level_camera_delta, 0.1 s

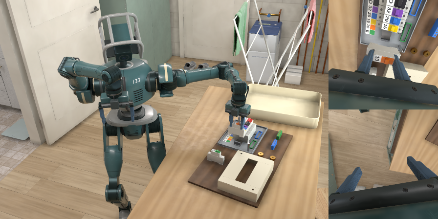R -238 826 1249, 0 100 0, 100 0 6, 110. L 300 1025 1449, 0 100 -1, 85 0 -52, 44. Base. Camera 1173, -3 53 85, 100 5 0

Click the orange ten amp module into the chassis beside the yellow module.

R500500500 L520531524500500500489 B500500500
